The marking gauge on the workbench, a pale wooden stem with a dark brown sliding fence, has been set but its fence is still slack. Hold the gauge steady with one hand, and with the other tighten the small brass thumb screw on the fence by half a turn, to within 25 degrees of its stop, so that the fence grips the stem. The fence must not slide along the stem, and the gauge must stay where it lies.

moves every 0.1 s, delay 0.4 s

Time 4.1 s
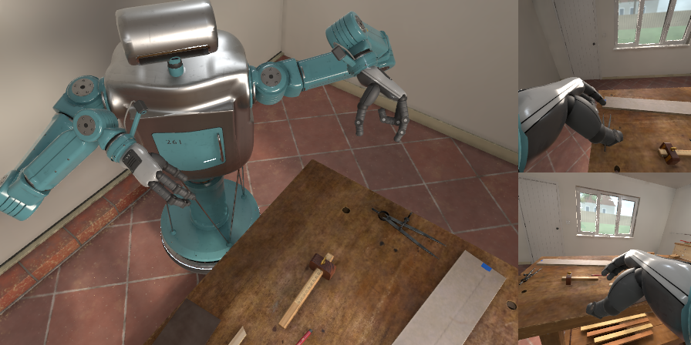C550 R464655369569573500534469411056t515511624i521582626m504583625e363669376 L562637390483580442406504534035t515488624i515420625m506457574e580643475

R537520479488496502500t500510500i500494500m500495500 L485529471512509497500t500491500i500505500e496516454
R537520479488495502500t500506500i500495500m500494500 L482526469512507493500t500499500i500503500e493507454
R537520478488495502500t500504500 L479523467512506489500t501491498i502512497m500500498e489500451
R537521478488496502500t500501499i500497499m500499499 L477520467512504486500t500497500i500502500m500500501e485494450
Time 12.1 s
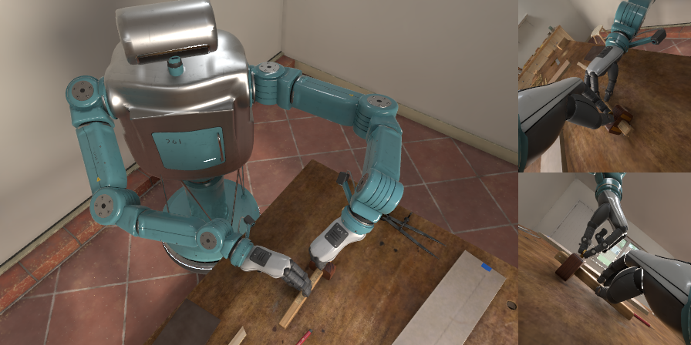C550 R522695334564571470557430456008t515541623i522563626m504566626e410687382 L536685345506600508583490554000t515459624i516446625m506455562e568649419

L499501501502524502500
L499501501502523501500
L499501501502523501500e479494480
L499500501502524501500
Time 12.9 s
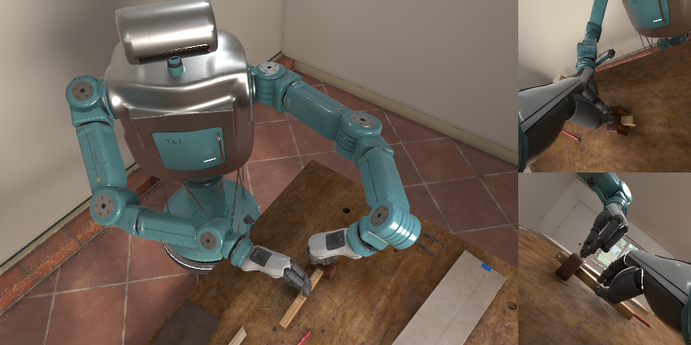C550 R522695334564571470557430456008t515541623i522563626m504566626e410687382 L535685345506600507599495489000t515459624i516447625m506455562e553648403

L500500502498523498500e488486494
L500500502498523498500e488483495
L500500502499520498500e489485496
L500500501500515499500e489488496
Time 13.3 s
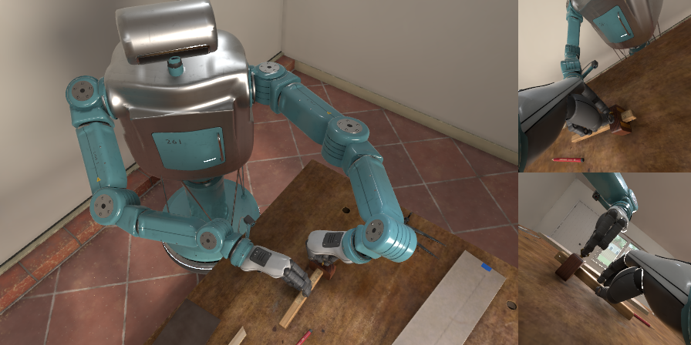C550 R522695334564571470557430456008t515541623i522563626m504566626e410688382 L535685345506600501589495456000t515460625i517447625m506455562e546646398

L500500501501509499500
L501500501
hold
hold
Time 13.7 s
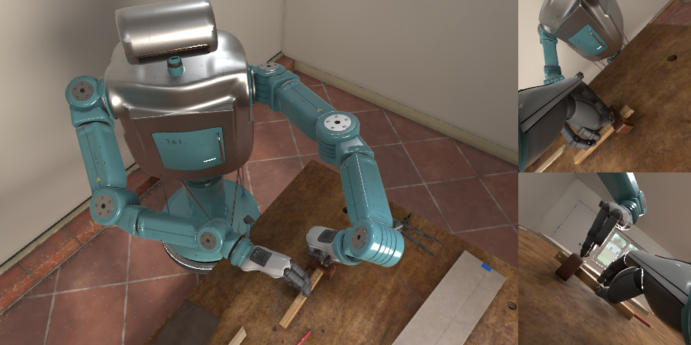C550 R522695334564571470557430456008t515541623i522563626m504566626e410688382 L535685345508600495572491431000t516460625i517448625m506455562e541640396

L501499501t501491497i501505498
L501497501t499500500i500501500
L500491501t500501500i500499500e496491501
L500486501t500501500i500498500e492484500
L500488500t501501500i500497500e492486501
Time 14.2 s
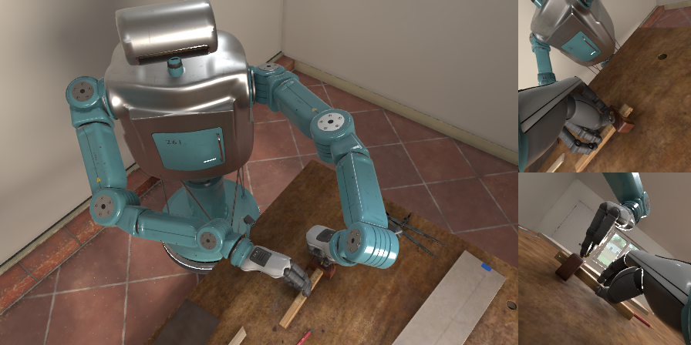C550 R522695334564571470557430456008t515541623i522563626m504566626e410688382 L535685345507600494568491427000t516461625i517447625m506455562e541640396

L501494499t500505499i499494500m500500502e494492500
Lt500509499i499490500m500501507
Lt499507499m500501505
Lm500501507
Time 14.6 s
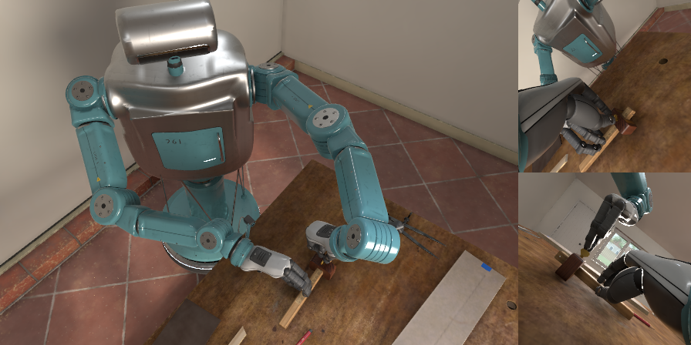C550 R522695334564571470557430456009t515541623i522563627m504566626e410687382 L535680346508600495568491427000t516462625i517446625m506455562e538635396

L501501499m500500505
Ri499493498m500496499 Lt500503500i500497500m500500505
Rt500495500i499498498m500499499 L501499500t500509500i500492500m500500502
Rt500484501i500507499m500506500 L502497501499500500500t500512500i500488500m500500502
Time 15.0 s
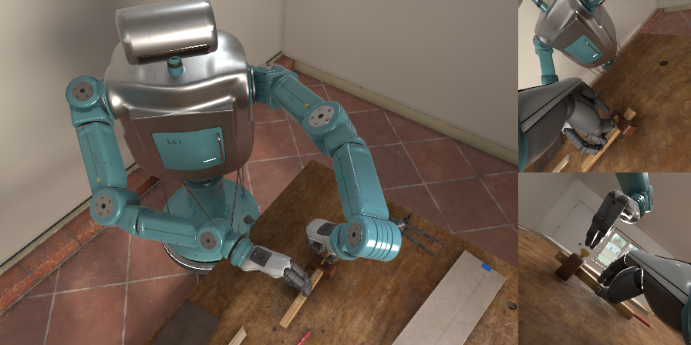C550 R522695334564571470557430456008t515541623i522563627m504566626e410688382 L535680346508600495568491427009t515470624i516437625m506456569e538634396

R501510498t500479501i500512499m500509500 L504494502498500500500t500510500
R501506498t500480501i500512500m500510501 L506490505497500499500i499494500e517491514
R501497499t499484501i500509500m500508500e499489495 L509487510495500499500
R498489501t499482502i500504500m500503500e496489494 L512485515493500499500
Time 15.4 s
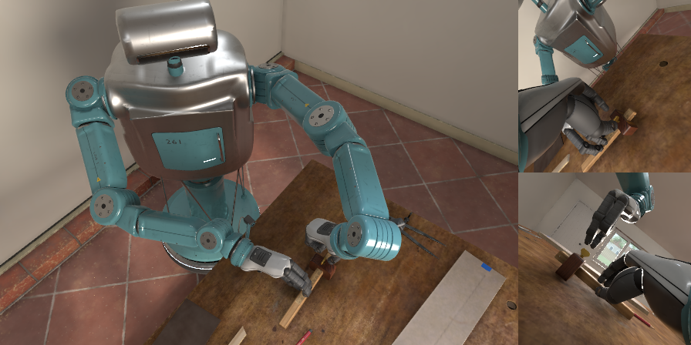C550 R522696334563571470557431456015t515536623i521566626m504568625e410688382 L535679346508600494568490427020t515477624i516429625m506457573e539633396

R491482503t499483501i500501500 L515484520493500498500
R485477505t500491500i500499500m500499500 L518485523494500498500
R477475508t500501500 L520486524495500499500
R471475511t500504500 L519487523495500499500
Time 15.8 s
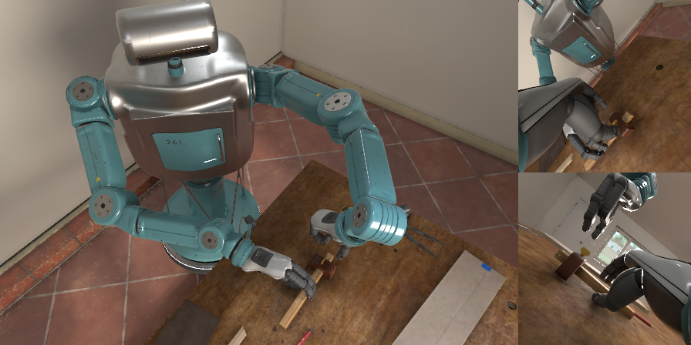C550 R522694334562573470558432455043t515520624i521578626m504578625e410685381 L539673350510599487568484428028t515483624i515423625m506457574e548628405

R467479512 L516490519496500499500
R467483512t500503500 L513493516497500500500
R472488510 L510495511
R479491508t500501500 L507497508
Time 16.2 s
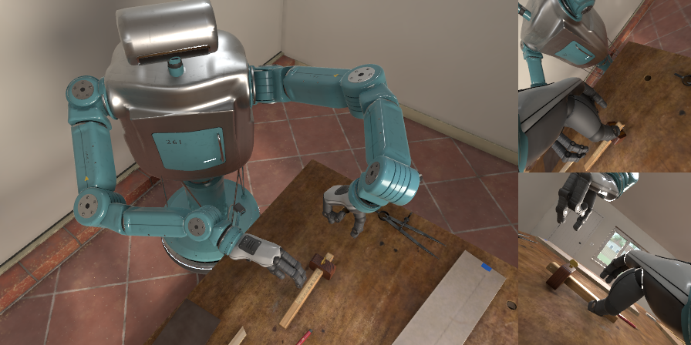C550 R513684337562573470558432455048t515514624i521577626m504577625e400683377 L547667360512597478567476430028t515483624i515423625m506457574e560623418

R486495505 L504499504500500499500
R492497503 L502499502
R496499501 L501500501
hold
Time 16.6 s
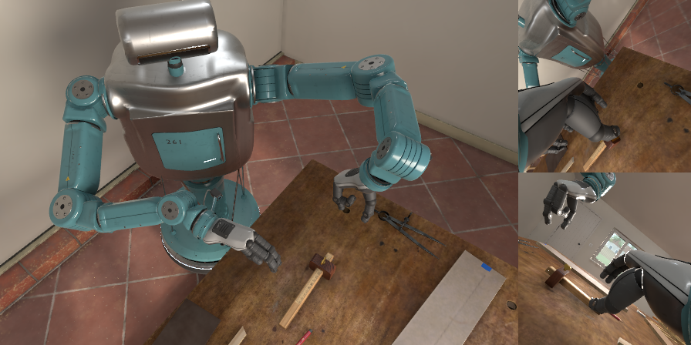C550 R501678342562573470558432455046t515517624i521577626m504577625e388682376 L551665365512596475567474431028t515483624i515423625m506457574e565624425

hold
hold
hold
hold
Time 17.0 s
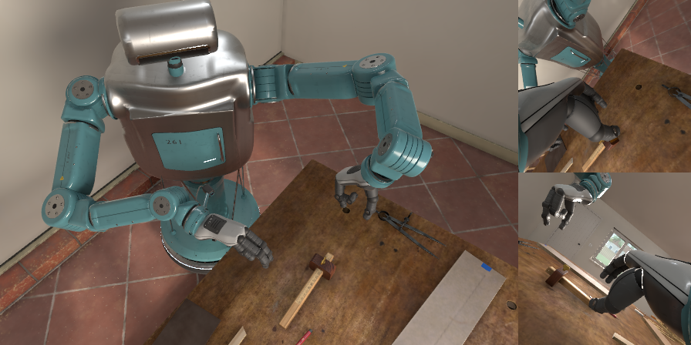C550 R499677343562573470558432455046t515517624i521577626m504577625e386681375 L552664365513596475567473431028t515483624i515423625m506457574e565623425

hold
hold
hold
hold
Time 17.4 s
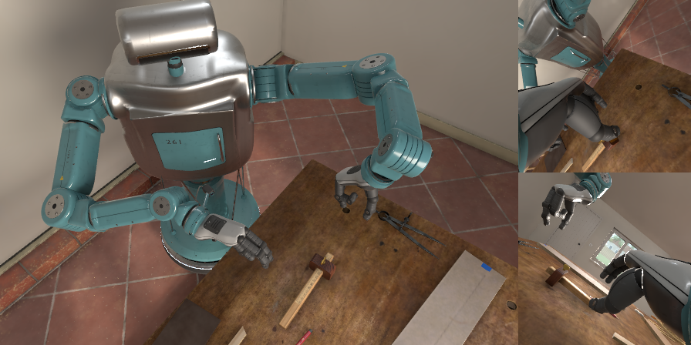C550 R499677343562573470558432455046t515517624i521577626m504577625e386681375 L552664365513596475567473431028t515483624i515423625m506457574e565623425

hold
hold
hold
hold
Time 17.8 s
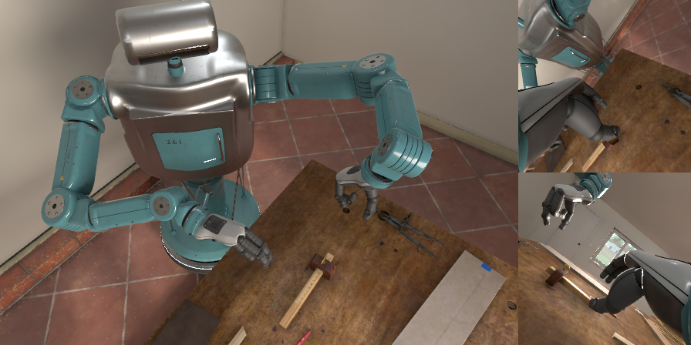C550 R499677343562573470558432455046t515517624i521577626m504577625e386681375 L552664365513596475567473431028t515483624i515423625m506457574e565624425

done
